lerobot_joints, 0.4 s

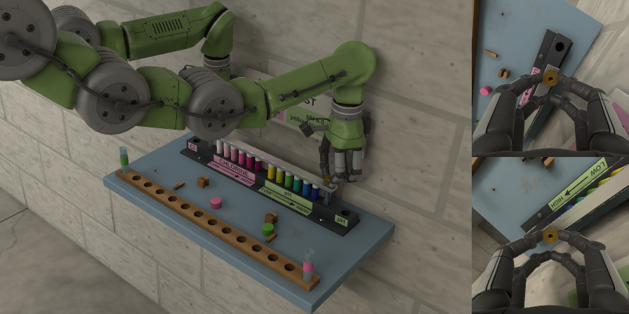R joints 17 45 11 40 140 119 69, 646 -372 94, 0 0 -100, 59 81 0, 18, tips 18 -16 146, 18 17 146, -18 5 142, -18 -5 142. L joints -23 52 6 35 142 113 9, 639 -38 95, 0 0 -100, 92 40 0, 18, tips 19 16 146, 18 -17 146, -18 -6 142, -18 5 141. Torso joints 794. Base. Camera -230 -861 770, 63 56 -54, 66 -75 1
{"right_j1.pos": 17.2, "right_j2.pos": 45.5, "right_j3.pos": 11.0, "right_j4.pos": 40.2, "right_j5.pos": 139.9, "right_j6.pos": 118.9, "right_j7.pos": 68.9, "right_grip.pos": 14, "right_thumb_x.pos": 18.5, "right_thumb_y.pos": -16.2, "right_thumb_z.pos": 146.0, "right_index_x.pos": 18.4, "right_index_y.pos": 17.4, "right_index_z.pos": 145.8, "right_middle_x.pos": -18.4, "right_middle_y.pos": 5.2, "right_middle_z.pos": 141.9, "right_ring_x.pos": -18.4, "right_ring_y.pos": -5.2, "right_ring_z.pos": 141.8, "left_j1.pos": -22.9, "left_j2.pos": 52.0, "left_j3.pos": 6.2, "left_j4.pos": 34.7, "left_j5.pos": 142.5, "left_j6.pos": 113.4, "left_j7.pos": 9.1, "left_grip.pos": 14, "left_thumb_x.pos": 18.6, "left_thumb_y.pos": 16.5, "left_thumb_z.pos": 145.5, "left_index_x.pos": 18.4, "left_index_y.pos": -17.2, "left_index_z.pos": 145.9, "left_middle_x.pos": -18.4, "left_middle_y.pos": -5.8, "left_middle_z.pos": 141.6, "left_ring_x.pos": -18.4, "left_ring_y.pos": 4.6, "left_ring_z.pos": 141.4, "t1.pos": 793.9, "forward.pos": 0.0, "left.pos": 0.0, "turn_left.pos": 0.0}

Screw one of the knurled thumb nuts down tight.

{"right_j1.pos": 18.2, "right_j2.pos": 42.0, "right_j3.pos": 10.1, "right_j4.pos": 48.4, "right_j5.pos": 136.5, "right_j6.pos": 124.7, "right_j7.pos": 119.7, "right_grip.pos": 2, "right_thumb_x.pos": 18.7, "right_thumb_y.pos": 6.4, "right_thumb_z.pos": 135.2, "right_index_x.pos": 18.4, "right_index_y.pos": -13.6, "right_index_z.pos": 130.5, "right_middle_x.pos": -18.4, "right_middle_y.pos": -12.7, "right_middle_z.pos": 131.6, "right_ring_x.pos": -18.4, "right_ring_y.pos": 12.6, "right_ring_z.pos": 131.5, "left_j1.pos": -23.4, "left_j2.pos": 44.0, "left_j3.pos": 13.6, "left_j4.pos": 39.3, "left_j5.pos": 139.6, "left_j6.pos": 119.0, "left_j7.pos": -46.2, "left_grip.pos": 2, "left_thumb_x.pos": 18.5, "left_thumb_y.pos": -5.0, "left_thumb_z.pos": 135.5, "left_index_x.pos": 18.4, "left_index_y.pos": 14.5, "left_index_z.pos": 129.9, "left_middle_x.pos": -18.4, "left_middle_y.pos": 12.0, "left_middle_z.pos": 131.2, "left_ring_x.pos": -18.4, "left_ring_y.pos": -12.5, "left_ring_z.pos": 132.1, "t1.pos": 793.5, "forward.pos": 0.0, "left.pos": 0.1, "turn_left.pos": 0.0}
